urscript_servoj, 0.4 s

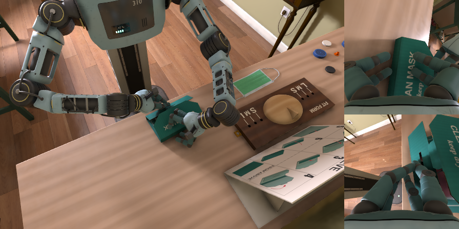R joints 51 44 -64 111 103 -64 58, 371 1 47, -23 73 -64, 95 3 -31, 0, tips 19 20 124, 19 29 140, -19 12 140, -19 -10 139. L joints 62 11 -53 52 97 -92 59, 516 -9 35, -36 -65 -67, -76 -21 61, 38, tips 19 27 111, 19 -27 112, -19 -27 112, -19 27 112. Torso joints 608. Base. Camera 823 -161 716, -47 23 -85, 43 90 0
servoj([0.8842, 0.7669, -1.1229, 1.9397, 1.7950, -1.1160, 1.0120]) # right
rq_move(255) # right
set_thumb([0.019, 0.020, 0.124]) # right
set_index([0.019, 0.029, 0.140]) # right
set_middle([-0.019, 0.012, 0.140]) # right
set_ring([-0.019, -0.010, 0.139]) # right
servoj([1.0775, 0.1961, -0.9271, 0.9072, 1.6973, -1.6073, 1.0322]) # left
rq_move(168) # left
set_thumb([0.019, 0.027, 0.111]) # left
set_index([0.019, -0.027, 0.112]) # left
set_middle([-0.019, -0.027, 0.112]) # left
set_ring([-0.019, 0.027, 0.112]) # left
set_torso([0.608])
set_base([0.000, 0.000, 0.0000])

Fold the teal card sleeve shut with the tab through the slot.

servoj([0.8826, 0.7622, -1.1231, 1.9304, 1.7821, -1.1144, 0.9679]) # right
set_thumb([0.019, 0.028, 0.118]) # right
set_index([0.019, 0.020, 0.140]) # right
servoj([1.0338, 0.2717, -0.9349, 1.0995, 1.6314, -1.5164, 1.0536]) # left
set_thumb([0.019, 0.028, 0.112]) # left
set_index([0.019, -0.028, 0.112]) # left
set_middle([-0.019, -0.028, 0.112]) # left
set_ring([-0.019, 0.028, 0.112]) # left
set_base([0.000, 0.000, -0.0001])
